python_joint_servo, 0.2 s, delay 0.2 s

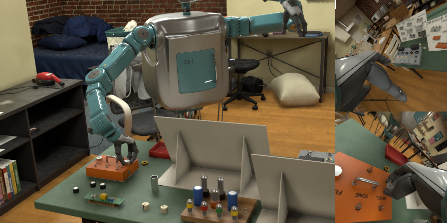R joints 37 57 -41 56 101 -92 -123, 372 -459 61, 1 1 -100, -31 95 1, 16, tips 16 31 124, 24 62 125, 6 63 125. L joints 94 66 -46 119 82 -105 47, 415 314 493, 0 0 -100, -100 0 0, 96, tips 15 12 123, 21 -106 124, 4 -106 125. Torso joints 389. Base. Camera 1996 -953 807, -88 37 -31, 41 91 -6
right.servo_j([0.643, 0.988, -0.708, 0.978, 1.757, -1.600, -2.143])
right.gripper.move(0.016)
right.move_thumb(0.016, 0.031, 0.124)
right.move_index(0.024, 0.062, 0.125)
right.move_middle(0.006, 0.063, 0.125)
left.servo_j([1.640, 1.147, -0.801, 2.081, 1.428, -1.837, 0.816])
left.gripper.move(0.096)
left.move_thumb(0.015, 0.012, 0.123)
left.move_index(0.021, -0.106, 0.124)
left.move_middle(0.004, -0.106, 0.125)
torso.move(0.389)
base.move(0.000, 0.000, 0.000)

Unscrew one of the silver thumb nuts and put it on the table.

right.servo_j([0.776, 0.929, -0.845, 0.900, 1.672, -1.718, -2.347])
right.gripper.move(0.002)
right.move_thumb(0.015, 0.043, 0.121)
right.move_index(0.024, 0.059, 0.124)
right.move_middle(0.006, 0.058, 0.123)
left.servo_j([1.640, 1.149, -0.799, 2.080, 1.430, -1.835, 0.813])
